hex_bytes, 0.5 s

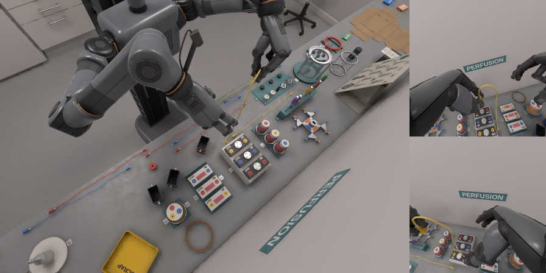R 67 438 268, 43 80 42, 53 15 -83, 77, tips 17 3 124, 28 97 125, 6 97 125, -13 40 66. L 169 412 371, -28 91 -30, -71 1 70, 0, tips 17 -40 123, 25 -60 127, 6 -32 114, -14 -43 56. Base. Camera 1780, 5 92 40, 100 -6 0

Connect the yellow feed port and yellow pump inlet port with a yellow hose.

593834B407CE71273F92F80089A8067E8709804800706801800800800800800800800800800FFF8008008008018127E8800800800800800800800800800
